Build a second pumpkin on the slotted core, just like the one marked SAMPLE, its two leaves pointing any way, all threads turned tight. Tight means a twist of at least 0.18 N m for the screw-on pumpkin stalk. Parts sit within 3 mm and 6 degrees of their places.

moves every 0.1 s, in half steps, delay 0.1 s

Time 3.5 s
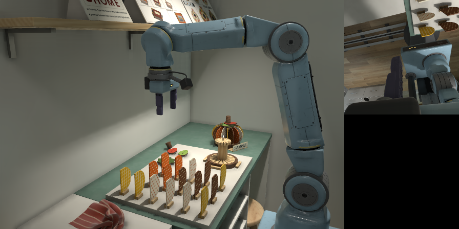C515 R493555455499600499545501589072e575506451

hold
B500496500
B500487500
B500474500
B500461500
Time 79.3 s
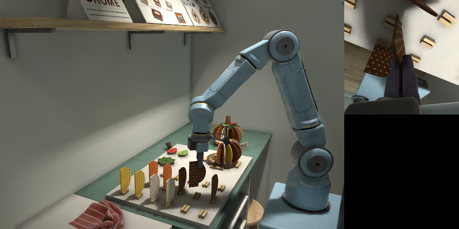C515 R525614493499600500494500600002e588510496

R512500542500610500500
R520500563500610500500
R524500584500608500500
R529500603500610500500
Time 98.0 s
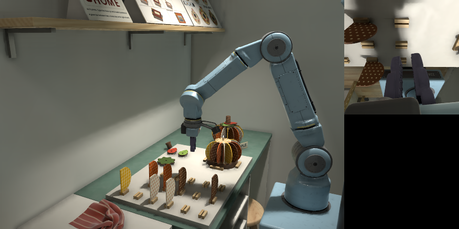C515 R517608510500600499504501600013e584511502

R443500386500388500500
R444504394500394500500
R452514403499402501500
R457526420499414499500
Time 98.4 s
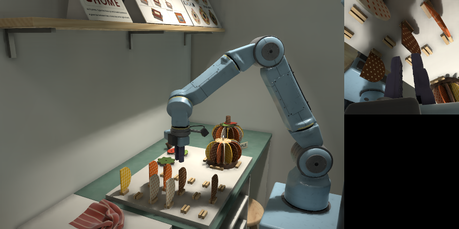C515 R506609486500600500430500572013e574516499

R471530447500438500500
R482528466499464501500
R494516486499484501500
hold
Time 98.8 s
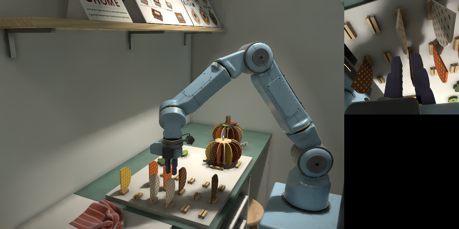C515 R501614478500600499411501546013e567520498

hold
hold
hold
R500508500
R500518500
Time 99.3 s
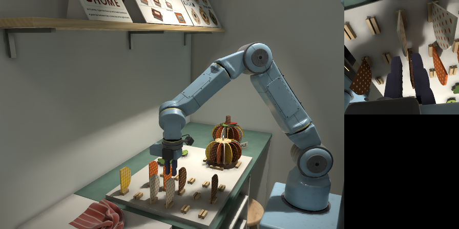C515 R501615478500600499411500546013e567520498

R500530500
R500534500
R497526500
R496516501500500500487
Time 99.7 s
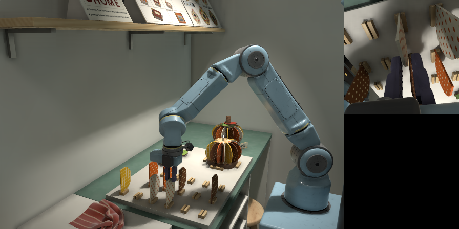C515 R501621478500600499411501546013e564522498

R497506503
R499502501
hold
hold
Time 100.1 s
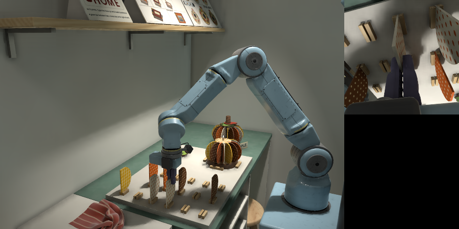C515 R501622478500600499411501546002e563523498

hold
R500498500
R500486500500502500500
R500466500500510500500
R500434500500528500500
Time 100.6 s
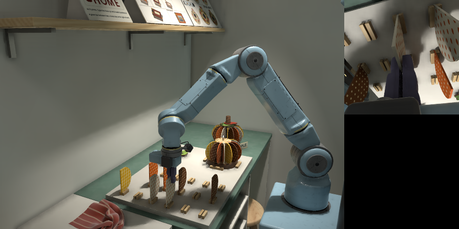C515 R501619478501600499412501548002e565522498

R499406501500548503500
R503394508500572500500
R507396518500592500500
R515420537500602500500
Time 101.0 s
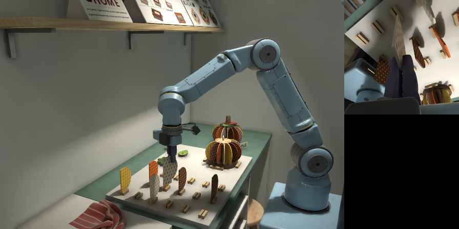C515 R501598480499600499447500585002e576515495

R522446555500608500500
R528474574500608500500
R536492584500608500500
R538500590500610500500
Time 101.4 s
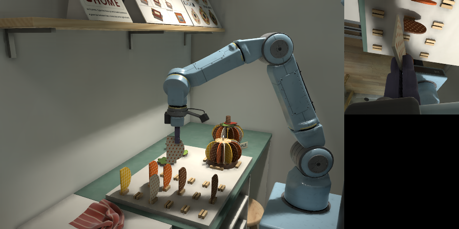C515 R507590495499600499526501597002e585511496

R537502591500608500500
R537500591500608500500
R538500593500608500500
R538500590500608500500
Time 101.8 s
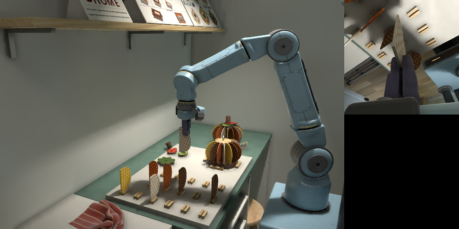C515 R515590515498600500588501547002e590509499

R538500590500610500500
R536500590500608500500
R537500591500608500500
R537500588500606500500
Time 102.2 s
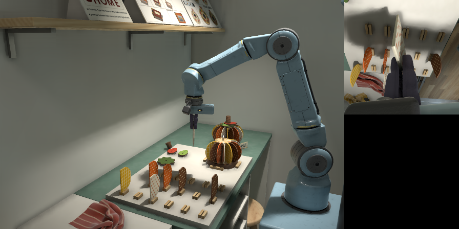C515 R523590535499600500594501467002e592508502

R538500590500608500500
R537500588500606500500
R536502587500604500500
R531516577500596500500
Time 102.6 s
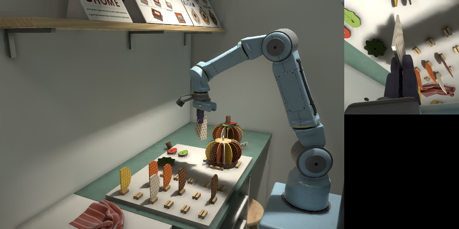C515 R531590555500600500541500409002e589510505

R527534562500582500500e465514511
R521560542501558501500
R516580524501536501500
R513588512501516499500
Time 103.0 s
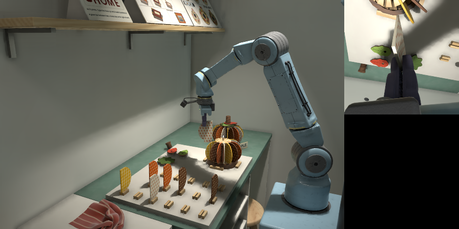C515 R535603565500600500496500400002e581513508

R509582503500504500500
R506558497
R504536499
R503516500
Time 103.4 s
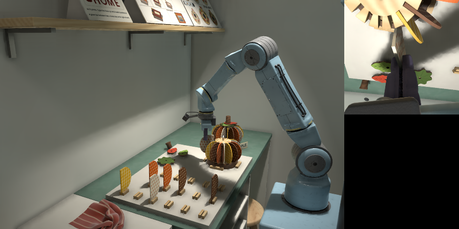C515 R537616565500600500494500400002e575517511

hold
hold
hold
hold
R501500499
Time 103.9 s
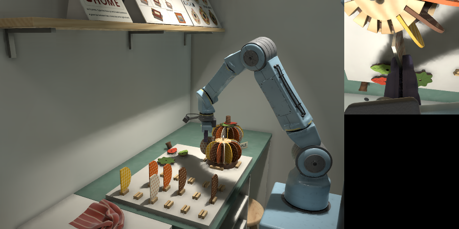C515 R537617565500600500494500400002e575517511

R504500499
R508500500
R511500500
R510500498
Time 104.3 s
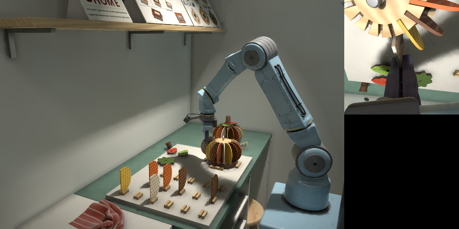C515 R539617565500600500494500400002e576516511

R508500500
R508502500
R510502498
R508502497
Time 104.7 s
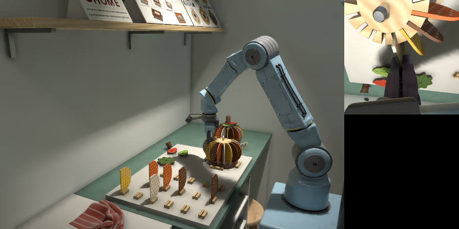C515 R541617565500600500494500400002e577516511

R506504500
R503506500
R500510500
R500510500
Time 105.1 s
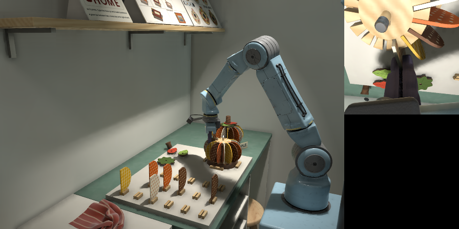C515 R541618565499600500494500400002e577516511

R500510500
R500510500
R499510499500500500510
R499506499500500500503
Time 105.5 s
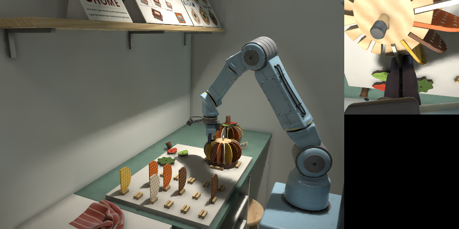C515 R541620565500600500494500400005e575517512

R500502500
hold
hold
hold
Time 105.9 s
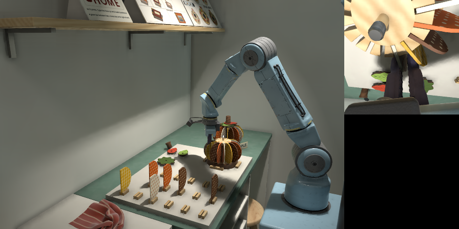C515 R541621565500600500494500400008e575517512

hold
R500498503
R500496503
R500484503
R500468500500496500500
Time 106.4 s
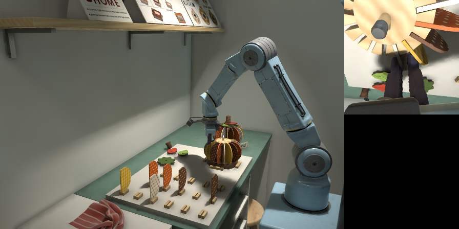C515 R541619565500600500494500400008e576516512

R500450500500480500500
R500442500500460500500
R500458500500436500500
R500480500499414499505
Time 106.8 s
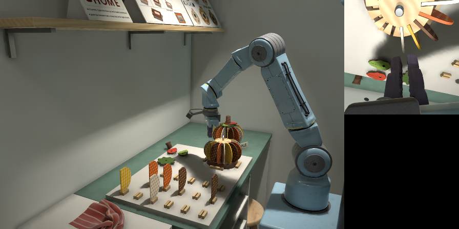C515 R541609565499600500523501403008e583513511

R499496501499400499500
R500498500500392500500
R496500496500390500500
R490500487499390499500
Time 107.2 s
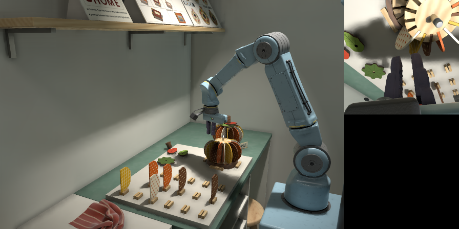C515 R541608565499600500585501448013e587512514

R478502474499388499500
R468500458500388500500
R455500440500390500500
R445500427500390500500
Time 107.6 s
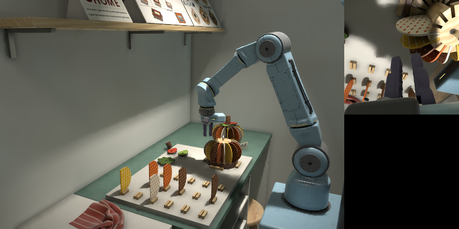C515 R534608556500600500596500529013e588511514

R439500422500390500500
R439500419497390500500
R438500418497390500500
R439502419500392500500
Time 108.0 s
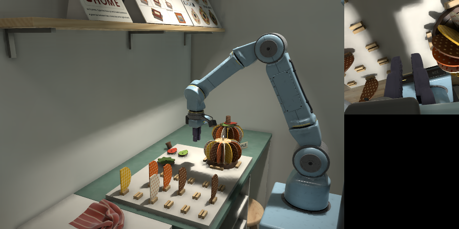C515 R521608538500600499543501590013e585512512

R439502419500390500500
R438500418499388501500
R438500418499388501500
R441502420500392500500
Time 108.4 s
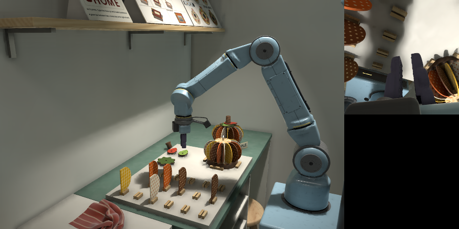C515 R508608520500600499461501592013e578515512

R448516433500404500500
R457528444499416501500
R471530461499440501500
R484526476500466500500
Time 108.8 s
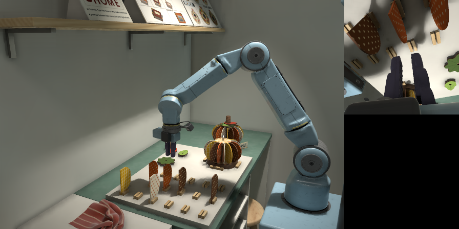C515 R499613507500600500414500552013e569520512

R493516490500484500500
hold
hold
hold
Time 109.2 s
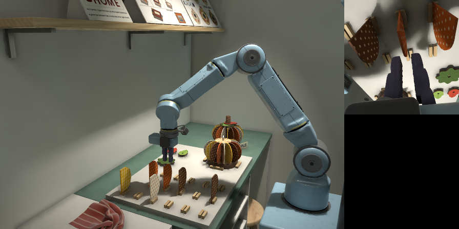C515 R498615506500600500411500545013e568522513

R500508500
R500516500
R500528500
R501536501
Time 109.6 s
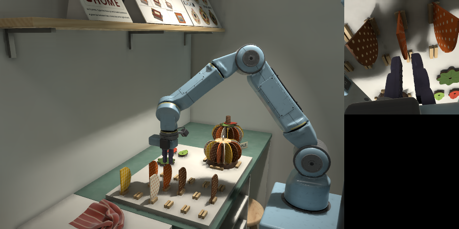C515 R498618506500600500411500546013e566523513

R499528501499500501500
R494516503499500501487
hold
R499502501
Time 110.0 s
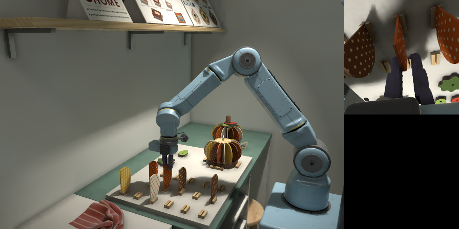C515 R497622507500600499411500546003e564524514

hold
hold
hold
R500498500
R501484501500504500500
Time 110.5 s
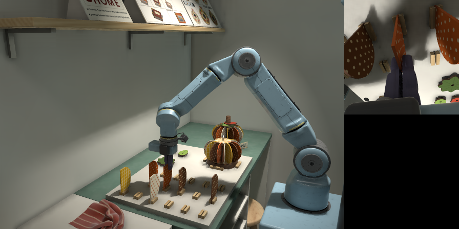C515 R497622507500600499411500546002e564524514

R501466504500510500500
R507436513500526500500
R513406521500548500500
R520388534500572500500
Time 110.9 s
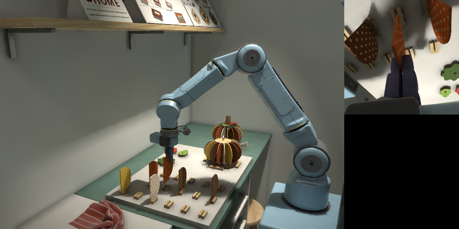C515 R499609509499600499422500563002e571519512

R526384542500592500500
R531398549500602500500
R533420552500606500500
R532452553500608500500
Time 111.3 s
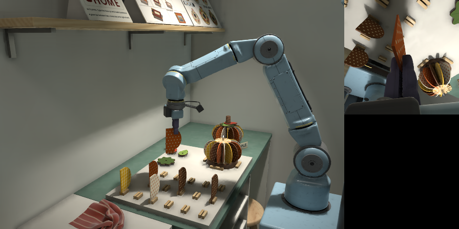C515 R505587520498600500485500599002e583512508

R532478553499608499500
R532494553499608499500
R534500557501610499500
R534500555501606499500
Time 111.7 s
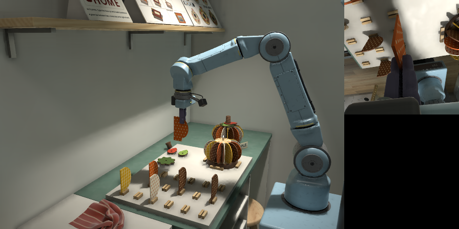C515 R512584532499600500563500578002e587510507

R532500553500606500500
R534500555501608501500
R535500553501608501500
R535500553500608500500
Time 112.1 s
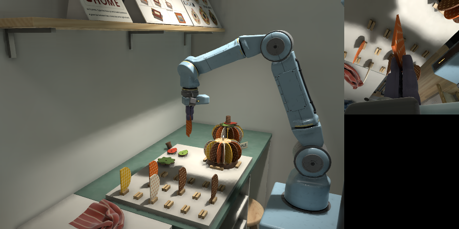C515 R519584543499600501600501508002e590510508

R532500553500606500500
R532500553500608500500
R534502555500608500500
R534506555501606501500
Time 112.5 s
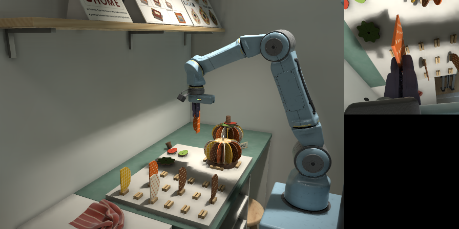C515 R526584555500600501575500434002e590510509

R532514553501608501500
R533534552499608501500
R533558552499606501500
R531582543501596501500
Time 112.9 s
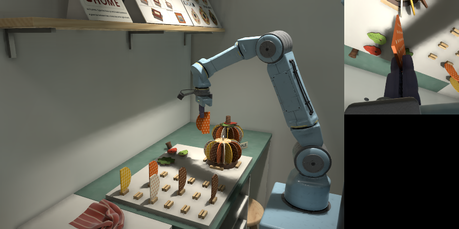C515 R533592567500600500504500400002e586512511

R529598533501584501500
R523594522500558500500
R519584512500536500500
R510560504501516501500
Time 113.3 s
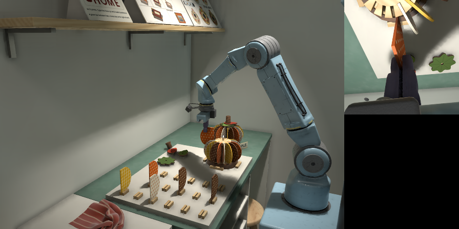C515 R538612572500600500458500409002e577517515

R504536499
R501516499
hold
hold
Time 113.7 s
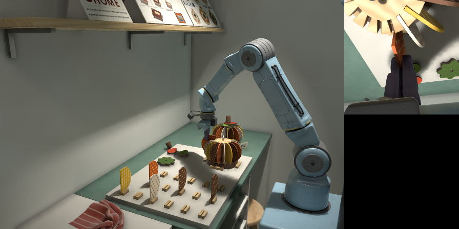C515 R539617572500600500456500410002e575518516

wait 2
R501500499
R503500497
R507500496
R510500496
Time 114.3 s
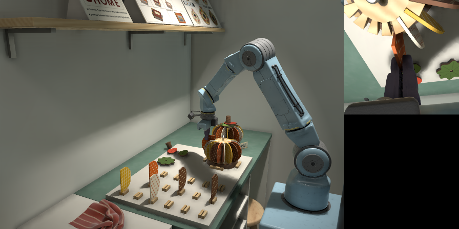C515 R540617572500600500456500410002e576517516

R510502496
R508502494
R508500494
R510500496
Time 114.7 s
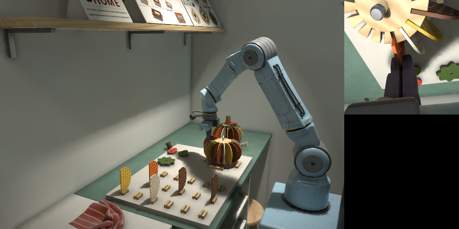C515 R542617571500600500456500410002e577517515

R507502496
R504506499
R501508499
R500510500
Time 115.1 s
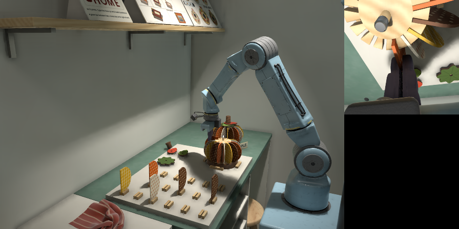C515 R543618570500600500456500410002e577517515

R500510500
R499510501
R499510501
R500508500500502500510
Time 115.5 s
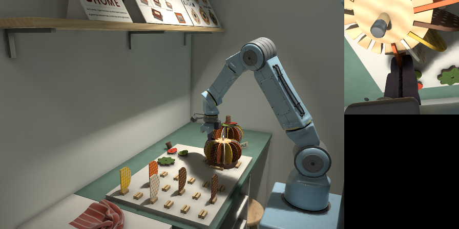C515 R543620571500600500456500410002e576517516

R500504500500500500503
hold
hold
hold
